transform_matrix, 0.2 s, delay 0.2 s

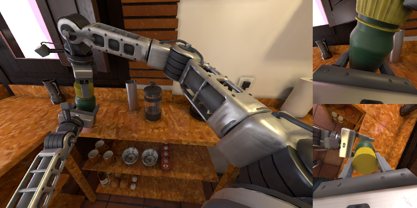R 600 -101 249, 43 10 -90, 90 -13 42, 61. L 663 -101 147, 82 -57 6, -52 -79 -34, 73. Camera 110 -58 415, 66 -55 -50, -64 -77 0
right matrix: 0.073 0.901 0.428 0.600 0.987 -0.126 0.096 -0.101 0.141 0.415 -0.899 0.249; gripper: 0.061
left matrix: -0.239 -0.518 0.821 0.663 -0.243 -0.787 -0.567 -0.101 0.940 -0.335 0.062 0.147; gripper: 0.073

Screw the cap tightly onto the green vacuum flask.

right matrix: 0.738 0.524 0.426 0.600 0.539 -0.837 0.096 -0.102 0.407 0.159 -0.900 0.248; gripper: 0.051
left matrix: -0.235 -0.518 0.822 0.663 -0.240 -0.789 -0.566 -0.101 0.942 -0.331 0.061 0.150; gripper: 0.063
